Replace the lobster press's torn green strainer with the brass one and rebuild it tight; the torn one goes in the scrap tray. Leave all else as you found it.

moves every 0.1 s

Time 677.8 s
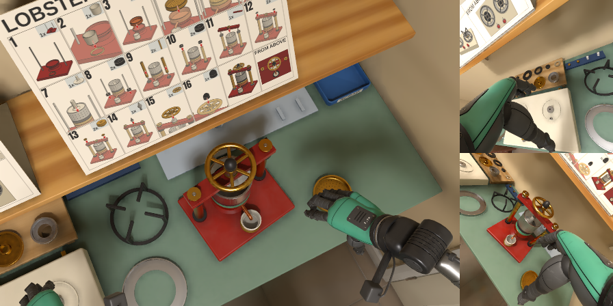C572 R549728286500600500424500565096t515488623i521606624m504606625r487607622l472604602e630689214 L427724249500600500576500435096t515512623i521394624m504394625r487393622l472396602e444737174

hold
Re502504502
Re504510505
hold
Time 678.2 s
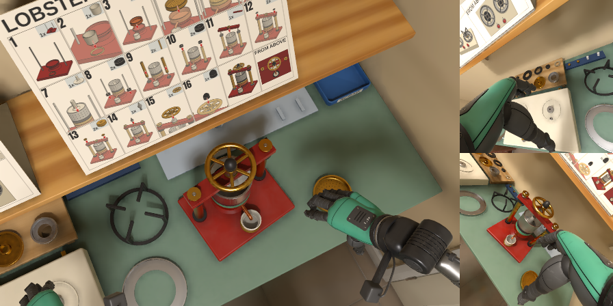C572 R549728286500600500424500565096t515488623i521606624m504606625r487607622l472604602e630691215 L427724249500600500576500435096t515512623i521394624m504394625r487393622l472396602e445737174

hold
hold
hold
B500498495
B500492482
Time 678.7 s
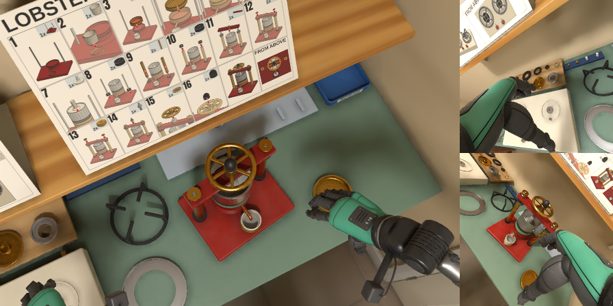C572 R551728286500600500425500566096t515488623i521606624m504606625r487607622l472604602e631692215 L429724250500600500575500434096t515512623i521394624m504394625r487393622l472396602e445737175

B500483466
B499476451
B498472441
B498471438
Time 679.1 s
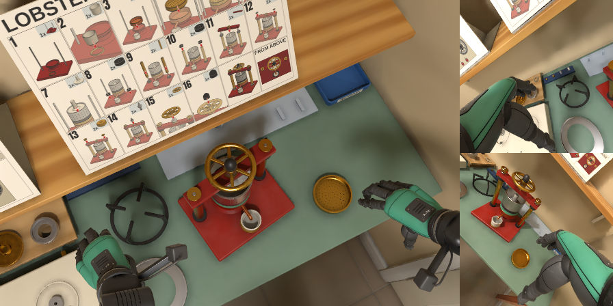C572 R579728291500600500436500577096t515488623i521606624m504606625r487607622l472604602e645692209 L453724274500600500564500423096t515512623i521394624m504394625r487393622l472396602e455737194

B499472442
B499477452
B499485468
B500494485
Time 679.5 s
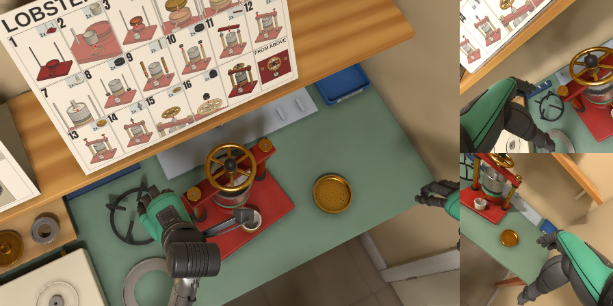C572 R602728291499600500446500584096t515488623i521606624m504606625r487607622l472604602e659692200 L475724290499600500555500416096t515512623i521394624m504394625r487393622l472396602e468737212

hold
hold
hold
hold
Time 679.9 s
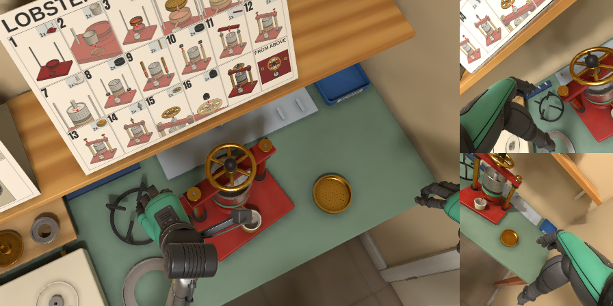C572 R601728290500600500446500584096t515488623i521606624m504606625r487607622l472604602e659692199 L474724289500600500554500416096t515512623i521394624m504394625r487393622l472396602e469737213

hold
hold
hold
hold
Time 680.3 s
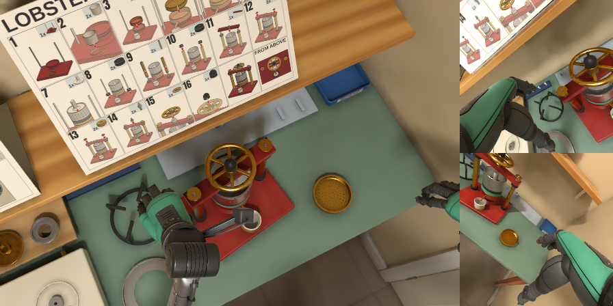C572 R602728290500600500446500584096t515488623i521606624m504606625r487607622l472604602e659692199 L474724289500600500554500416096t515512623i521394624m504394625r487393622l472396602e469737213

Lt500503499i500496498m500498499
Lt500511495i500486493m500491496r500495498l500498499
Lt500518489i500481488m500485491r500489494l499493495
Lt504521485i500480486m500484489r500480487l498485488
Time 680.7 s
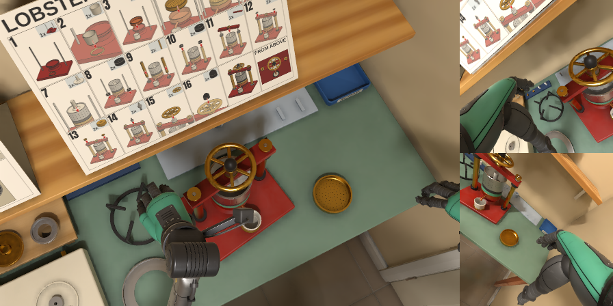C572 R602728290500600500446500584096t515488623i521606624m504606625r487607622l472604602e659692199 L474724289500600500554500416096t515526616i521381618m504383620r487386618l472392600e469737213

Lt500514488i500486487m500485487r500484488l498483485
Lt501508493m500489491r500491492
Lt496503497i500496496r500494494
Lt499501499m500497498l499496495
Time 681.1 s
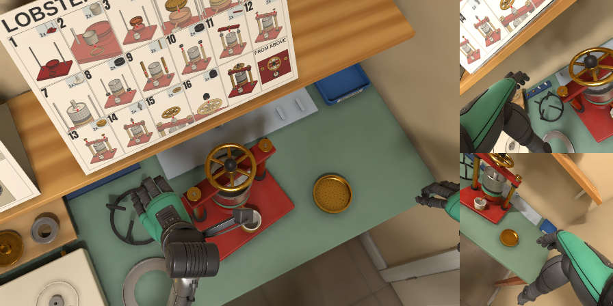C572 R602728290500600500446500584096t515488623i521606624m504606625r487607622l472604602e659692199 L474724289500600500554500416096t515536607i521371607m504370609r487372607l470377586e469737213

Lt499500499r500496497
Rr500499500
Ri501500500m501500500r500480501l501492504
Ri502500500m502500500r501448487l503463506
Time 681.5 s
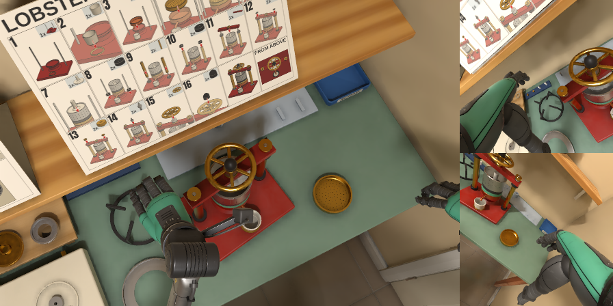C572 R602728290500600500446500584096t515488623i522606624m504606625r487596623l472600605e659692199 L474724289500600500554500416096t515536606i521370607m504369608r487369605l469375583e469737213

Rr502436457l507439486
Ri502500500r502456447l507444457
Rr502484459l505472452
Rr501498485l501496470
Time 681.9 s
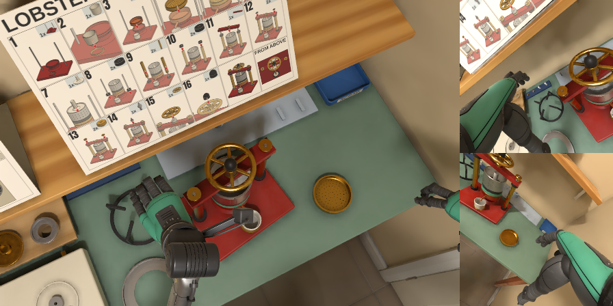C572 R602728290500600500446500584096t515488623i524605624m506606625r490540570l479538565e659692199 L474724289500600500554500416096t515536606i521370607m504369608r487369605l469375583e469737213

Rr500500498l500501493
R499500501i500499500r500500497l500500498 Lm500501500r500501500l501500500
R492502505501500500500t500501500m500499500r500500498l500500498e503504510 L503501497501502503500
R484504511502500501500t500503501i500497501m500497500r500501497e505508521 L507503494501505507500r500501501l501501501e492505495
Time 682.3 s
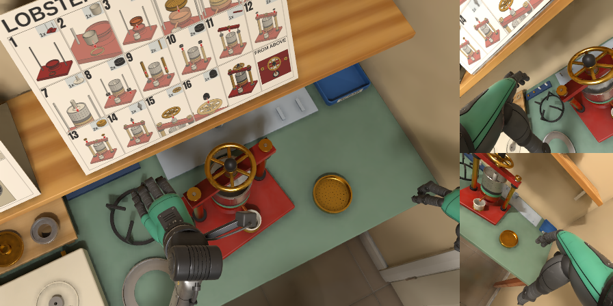C572 R599729292499600501446499584096t515488623i524604624m506606625r490540567l479539560e659692201 L475724288497600501552503415096t515536606i521370607m504370608r487370605l469375584e469737213

R474507518502500502500t500506502i500495502e503503530 L511506490502507510500t500496503i500503502m500501501e486506491
R466510523503500502500t500523505i499484503m500487501r500500497l500500498 L514508487502509513500t500498502i500502502m500501502r500501502l500501502e483506489
R462511525504500502500t500505501i500496500m500496500r500500499l501500500 L515509486502510514500t500495504i500503502m500501501l500501501e482504488
R461510526504500502500t500509501i500498500m500496500r500500499 L515509486503510514500t500488508i500507504m500504502r500502502l501502502e482502488
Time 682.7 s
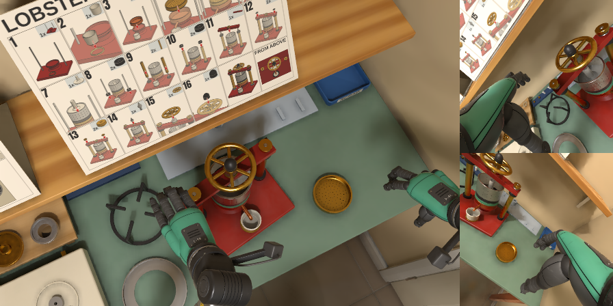C572 R585733302497600504446495584079t515502626i523594627m506597626r490540565l479539559e659692217 L480728283477597507539515409096t515533609i521373609m504371610r487371607l470378587e462740208

R461510527504500503500t501526499i500491501m500488500r500501498l500500499 L516509486503511514500t500500501i500501500m500501500r500502501e482499488
R460511527504500503500t500496498i500499499m500496499r500500501l500500501 L516510485502511514500t500494504i500505503m500504502r500503502l500499500e482496488
R460511527505500502500t500493498i500501499m500496500 L516510485502510514500t500505498i500498500m500500502r500502501e482493489
R461510526505500502500t500487498i500503498m501500500 L515509485502510513500t500497502i500501501m500501501r500502502l500499499e484492490
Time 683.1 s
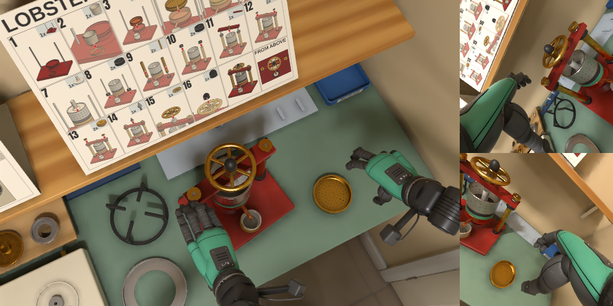C572 R567738314494599510447489584076t515503625i523594626m506592625r490540566l479539560e655697239 L486732277458589516519526405096t515529613i521376611m504374612r487374608l471379588e454738203

R466509523505500503500t500498499i500499499m500496500 L513508487502509512500t500484508i500507504m500505502e489495493
R473509521505500503500m500496500 L511507489502508511500t500499500i500501500m500501500
R476510521505501503500t500506500i500494500m500495500e476574536 L511507490501508510500t500493503i500504502m500503501r500501501l500502502
R474514523506501504500t500510500i500490500m500495500 L513508490502509511500t500510495i500496499m500499501
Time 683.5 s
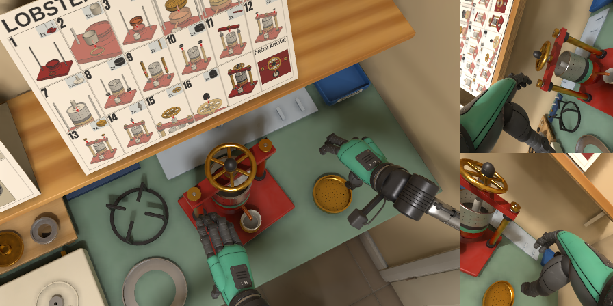C572 R555743324489598515448482583068t515505625i523589625m506587626r490540566l479539560e647723257 L491734273446580525502531405096t515522616i521380613m504377613r488375610l471380589e450737200

R471517524509500505500t500510500i500488500m500492500 L514510490503509513500t500500501i500500501m500500501r500502501l501502502
R476525524510501505500t500510500i500488500m500488500 L513512492503510514500t500484507i500508504m500504502
R483526522511501506500t500510500i500488500m500488500 L514512496502511515500t500501499i500501500m500500501r500502502l501501501
R491523515510500506500t500509500i500488500m500488500 L514514500502510515500t500495502i500504502m500503501
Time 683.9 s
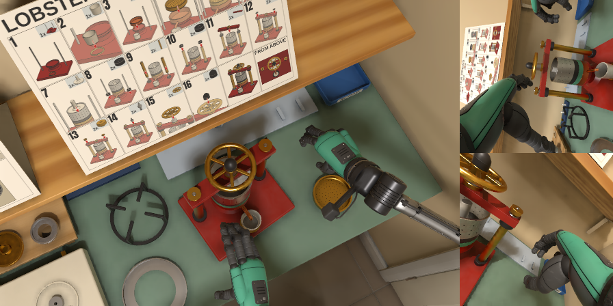C572 R546753334482594528451467580041t515518625i523573625m506574626r490540566l479539560e639737261 L497739271434565537480532408096t515518619i521382615m504378614r488377611l471381591e448737198

R497517509507500504500t500510500i500490500m500494500 L514515504503510515500t500511494i500496499m500500501r500502502l500502502
R499509504504500502500t500509500i500495500m500494500 L513515507503511514500t500501500r500502501
Rt500504500i500497500m500496500 L512516510503511514500t500491503i500502501m500502501r500503501l500502502
Rt500507498i500496499m500496499 L512517513503510514500t500502500i500499500m500499500r500502501
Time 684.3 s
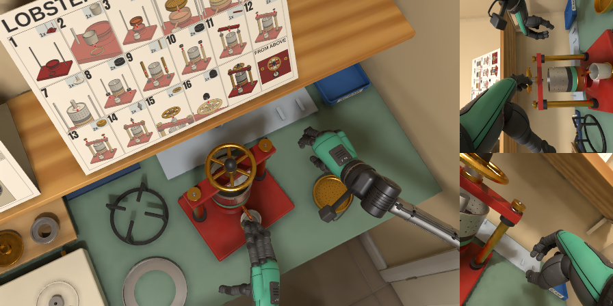C572 R545757336480592533452461579025t516527625i523566625m506566626r490540566l479539560e640739260 L502746275428548550459530414096t515518619i521382615m504380615r488380613l471383593e448737198

Rt501517495i499491498m500491497r500500497l500500497 L512518515503510514500t500492503i500505502m500502501r500502502l500502502e502495504
Rt499501500i501500500m500499500r500500499l500500499 L512518516503511515500t500507497i500499500m500501501
Ri500503501r500500501 L512518516503511515500t500499500i500502500m500501500r500502502l500502502
Ri501505501r500500502l500500501 L511518515502511514500t501482505i500509504m500505502
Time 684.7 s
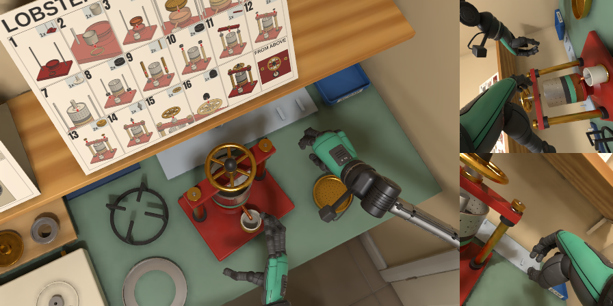C572 R545757336480592533452461579019t515530624i524564625m506564625r490540566l479539559e640739260 L508753283428529563440521423096t515520618i521383616m504381616r488381615l471385595e450735200

Rr500500501l500500501 L511517515502511514500t500502500i500502502m500503503r500502501l500502501
L511517515503511514500i500499501r500502501
L511517515503511514500t500511497i500498501m500502503r500502501l500501501
L510517515503510514500t500493502i500503501m500502500r500502501
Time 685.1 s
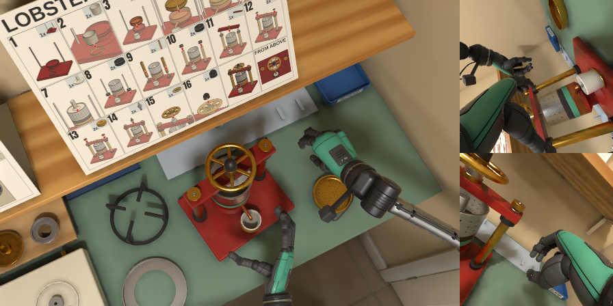C572 R545757336480592533452461579022t515529625i524565625m506565625r490540566l478539559e640739260 L513760290435511575426510434096t515520619i521384618m504384620r488384616l471386595e452735202

L509516515503510513500t500477506i500511504m500506501l500501501e506496506
L508513512502508510500t500497501i500504502m500502501
L505508507501505507500t500509497i500497500m500499501
L502504503500503504500
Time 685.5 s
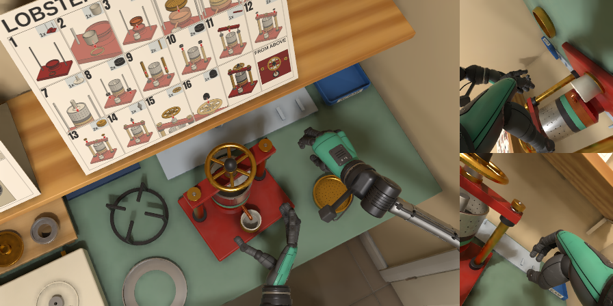C572 R545757336480592533452461579022t515529625i524565625m506565625r490540566l478539559e640739260 L516764295442500581419500442096t515515621i521388620m504386621r488385617l472388597e454734204

hold
hold
hold
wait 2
R501499501 L501499500
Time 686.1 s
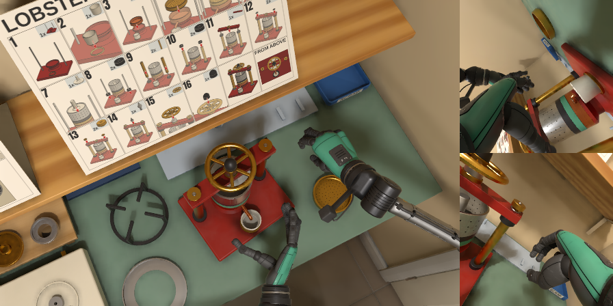C572 R545757336480592533452461579022t515529625i524565625m506565625r490540566l478539559e640739260 L516764295442500582418499442096t515520619i521386620m504385620r488385617l472388596e454734204

hold
hold
L499499501
L493499509
L485500518501500499500
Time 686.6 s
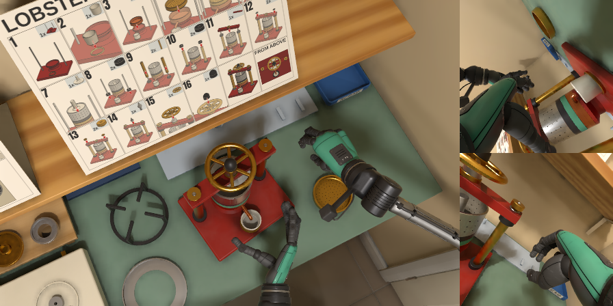C572 R546757337480592533452461579022t515529625i524565625m506565625r490540566l478539559e640738260 L515764297442500582418500442096t515520619i521386620m504385620r488385617l472388596e454733204

L478500528e498496500
L474500535e500494502
L475500535e501496502
L478499530e503498502
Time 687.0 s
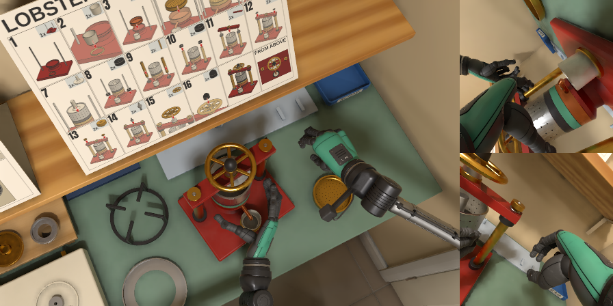C572 R545757337480592533452461579022t515529625i524565625m506565625r490540566l478539559e640739260 L505764311442500581419501442096t515520619i521386620m504385620r488385617l471388596e454732205

L483500523e503499502
L488499517t500497502i500505503m500502502r500503502l500503503
L493500510t500495503i500507504m500505503r500505503l500505504
L496499505t500495503i500508504m500505503
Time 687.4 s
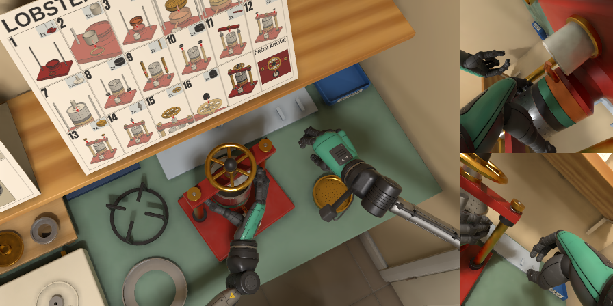C572 R545757337480592533452461579022t515529625i524565625m506565625r490540566l478539559e640738260 L499764318442500582418501442096t515518620i521389622m504387622r488387618l471390598e455732206

Lt500495503i500508503m500506503r500505503l501504503
Lt500495502i500503501m500505502r500505502l501506504
Lt500494502m500505501r500505502
Lt500498501m500505501r500505501l500504503
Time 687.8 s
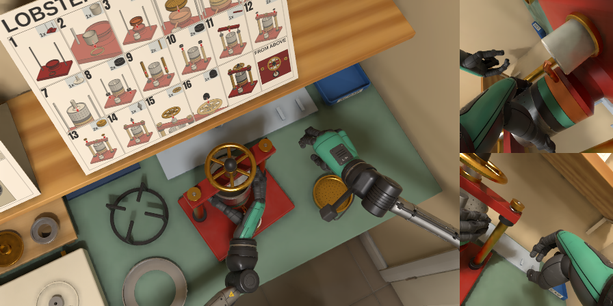C572 R546757337480592533452461579022t515529625i524565625m506565625r490540566l478539559e640738260 L499764319442500582418501442096t515513623i521392623m504394625r488393621l472397603e455732206

Lm500504500r500505501l500503502
Lt500502499m500506500r500505500l500504502
Lt500485504i500508503m500504501r500502500l500501500
Lt501467504i500517504m500508501r500503501
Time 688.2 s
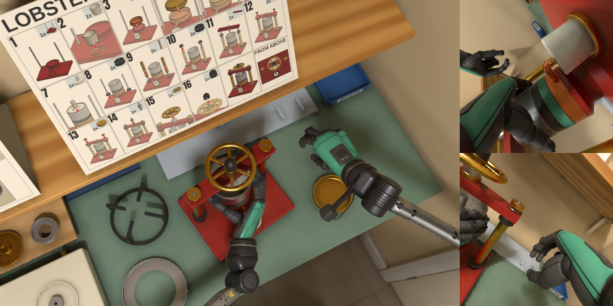C572 R546757337480592533452461579022t515529625i524565625m506565625r490540566l478539559e640738260 L499764319442500582418501442096t515512623i521393624m504397625r488397621l472401605e455732206

Lt501454502i499524505m500513501r500507501
Lr500508502
L500500500t501456501i499526505m500519500r500509502l500502502
L500499500i499527505r500510502
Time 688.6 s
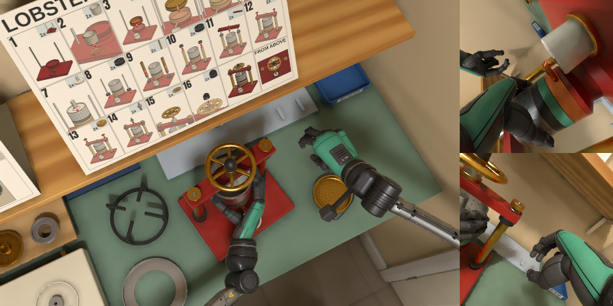C572 R545757337480592533452461579022t515529625i524565625m506565625r490540566l478539559e640738260 L499764319442500582418500442096t515507624i521394624m504397625r488396622l472401605e455732206

L501498499r500509502
L501495499l500496498
L500493499i499526505l501499499
L500492500
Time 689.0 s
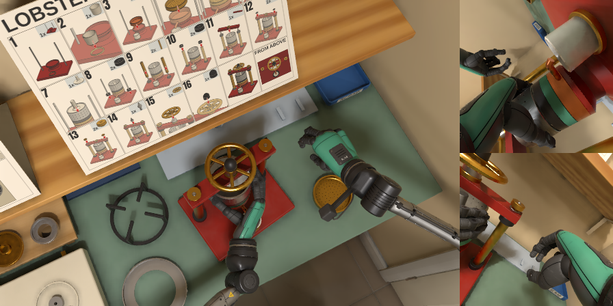C572 R545757337480592533452461579022t515529625i524565625m506565625r490540566l478539559e640738260 L499763319442500582418501442096t517508624i521394624m504398626r488398622l472400604e454731206

L500492500t498455501m500516500r500506501l500498499
L501494499l499495497
hold
L500498500t497454501i500526505l500502501
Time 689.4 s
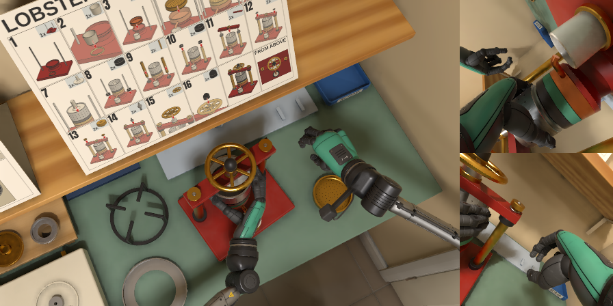C572 R545757337480592533452461579022t515529625i524565625m506565625r490540566l478539559e640738260 L499761319442500582418501442096t517508624i521394624m504398626r488398622l472398604e454730206

Lt496454501l500503502
L501498498m501516500l500503502
L506499492498500500500r501506501l500503501
L512499484496500501500
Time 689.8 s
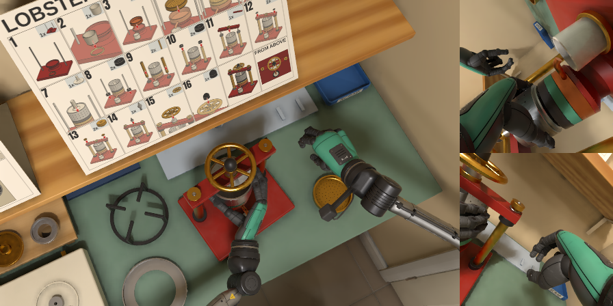C572 R545757337480592533452461579022t515529625i524565625m506565625r490540566l478539559e640738260 L500762317442502582418499442096t516508624i522395624m505398626r488398622l472404606e454730205

L518497476497500501500e498491500
L521494471498499501500t497454501l500496498
L523492466
L522490462e496496498
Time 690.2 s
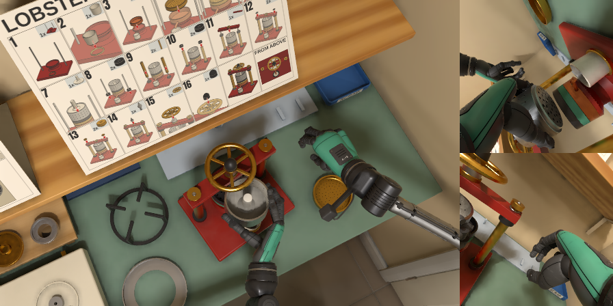C572 R545757337480592533452461579022t515529625i524565625m506565625r490540566l478539559e640738260 L510759303442503581419497442096t515508624i522395624m505398626r489398622l472404607e453727205

L508488460502498501500e491495493
R499499498 L491487462504496503500e484495487
R494500491 L473487468505495504500e479495480
R486501482 L461489475506494504500e476495475
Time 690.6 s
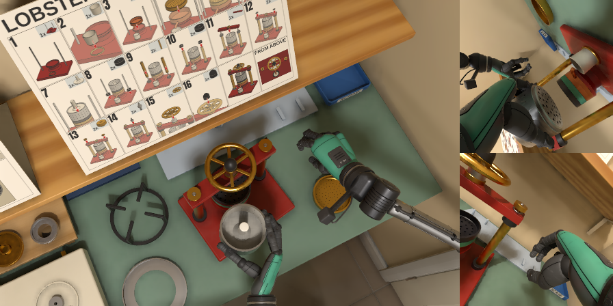C572 R544757334480592533452461579022t515528625i524565625m506565625r490540566l478539559e640739260 L504754288438496578422497438096t515508624i522395624m505398626r489398622l472404606e446725199

R478502471500499500500 L454489480506493504500t498455501r500507501l501498499e476494472
R472503464500498500500 L453491481506493504500e477494470
R469503460500497500500 L454490481506494504500e478495468
R468503459 L454490482506494505500e480495467
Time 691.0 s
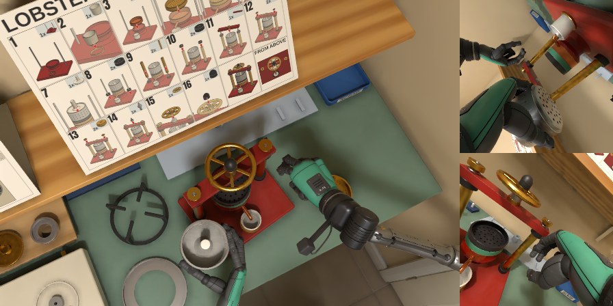C572 R531759319479592533450461577022t515528625i524565625m506565625r490540566l478539559e635745262 L484750279432486572428498431096t515508624i522395624m505398626r489398622l472403606e436723186

R468504460500498501500 L455491482506494505500e483496467
R467503464500498501500 L458490483506494504500e486495468
R465505475500498500500 L467493487505495503500e490497475
R464505487 L477495491503497502500e494499482
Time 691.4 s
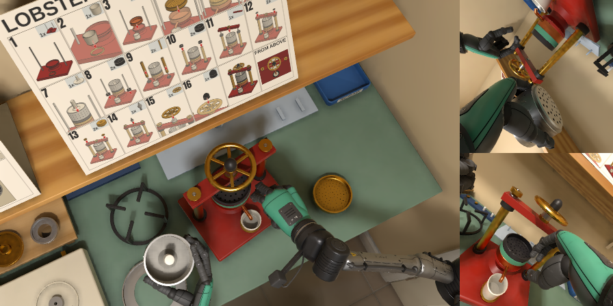C572 R516761305478592532448461576022t515528625i524565625m506565625r490540566l478539559e622755264 L467747273428477565433500426096t515508624i522395624m505398626r489398622l472403606e429721172

R469505499500499500500 L488498496501498501500e497500491
R477504505 Le499500498
R489502505 L501498500
hold
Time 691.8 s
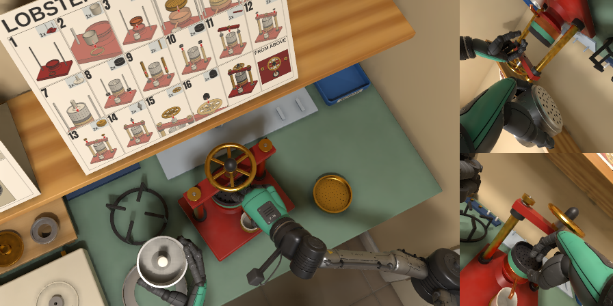C572 R507762307478592532447461575022t515528625i524565625m506565625r490540566l478539559e611760267 L465747272427477564434500425096t515508624i522395624m505398626r489398622l472403606e429721170

hold
hold
R500500499 Lt499455501i497525504l501499500
hold
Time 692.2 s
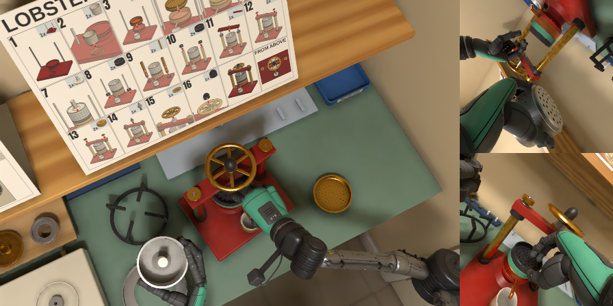C572 R508762307477592532447461575022t515528625i524565625m506565625r490540566l478539559e611760267 L465747272427477564434500425096t515508624i521396625m505398626r488398622l472403606e429721170

R500503501 Ll501501500
R499508504
R499513506 Lt499455501i499523504r500507501l501499499
R498517506500499500500
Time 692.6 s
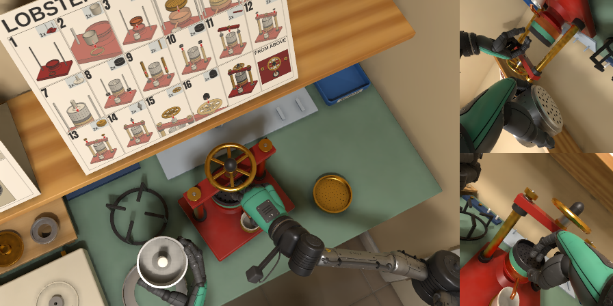C572 R507767309477592532447461575022t515528625i524565625m506565625r490540566l478539559e612761266 L465747272427477564434500425096t515508624i521397625m504398626r488398622l472403605e429721170

R499516505
R500513503 Ll501493497
R500509501t500506500i500495500m500495500
R500505500 Ll499495497
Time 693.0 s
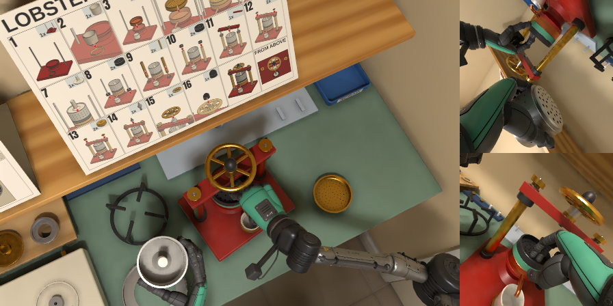C572 R507772310477592532447461575018t515531625i524563625m506563626r490540566l478539559e613762264 L465747272427477564434500425096t515508624i521396625m504398626r488398622l473396602e429721170

Rt500506500i500495500m500495500
Rt500505500i500495500m500495500
Rt500505500i500495500m500495500
Rt500505500i500495500m500495500
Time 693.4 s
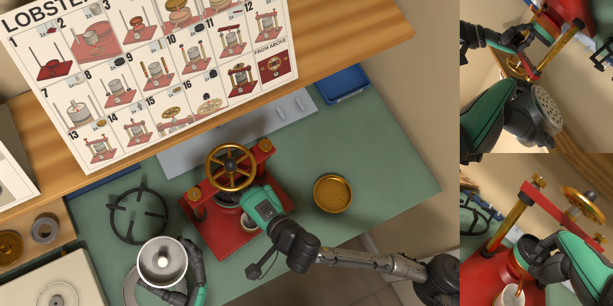C572 R507772310477592532447461575005t515537625i524557626m506557626r490540566l478539559e613762264 L465747272427477564434500425096t516508624i521396625m504398626r488398622l472396601e429721170

Rt500505500i500495500m500494500
Rt500502499i499499499m500499499
Rt501509496i499496498m500496497r500500499l501500499
Rt502517493i498493497m499493495r500500497l501500497
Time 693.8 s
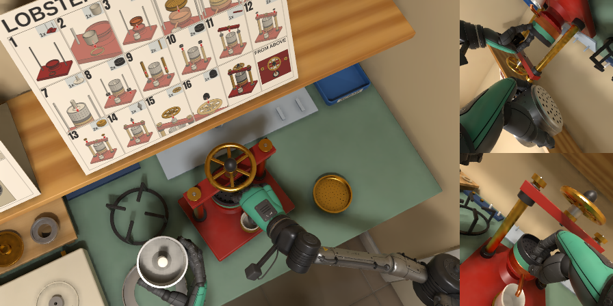C572 R507772310477592532447461575003t515538624i524556625m506555625r490540566l479539559e613762264 L465747272427477564434500425096t516508624i521396625m504398626r488398622l472396601e429721170

Rt503521491i498491496m499491495
Rt502519492r500500497
R500496499t501513496i499494498m500493497r500500497l501500498 Lt497456501i499523504r500508501l500499500
R500492499t501512496r500500497l501500498
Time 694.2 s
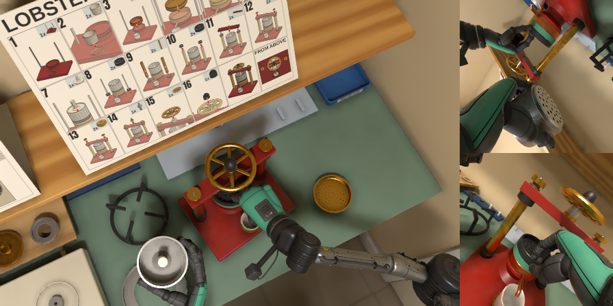C572 R507772310477592532447461575001t515540624i524556625m506555625r490540562l479539556e612762264 L465747272427477564434500425096t516508624i521396625m504398626r488398622l472395601e429721170

R501488499r500500497l500500498e499494504
R501487499r500500497l500500498e499493504
R500490499t501513495i498492497m499492496l500500498 Ll500502501
R500495500t502515494m499491495r500501497l500501498
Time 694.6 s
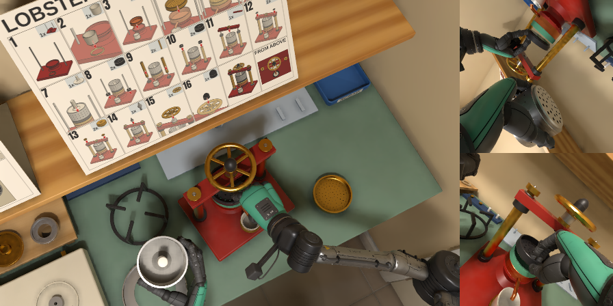C572 R507768310477592532447461575001t515540624i524556625m506556626r491540559l479539553e612760266 L465747272427476564434500425096t516508624i521396625m504398626r488398622l472396602e429721170

Rt502517493i498491496m499490494
Rt502518493m499489494l500501499 Lm500517499l500499499
Rr499501499l500501499
R505498495
